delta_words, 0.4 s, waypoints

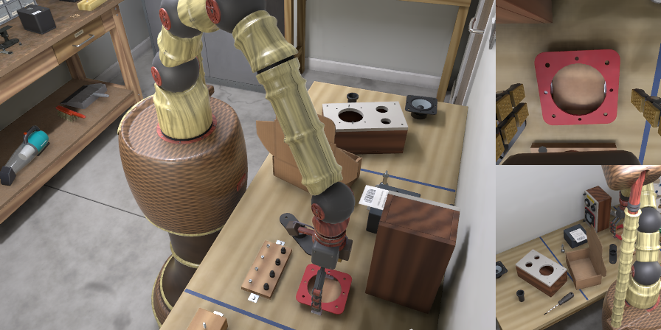R 120 894 581, 0 100 1, -38 1 -92, 132. Base. Camera 935, -5 66 75, 100 7 0

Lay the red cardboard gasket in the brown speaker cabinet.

R down 13 tipaway 0 B500500500
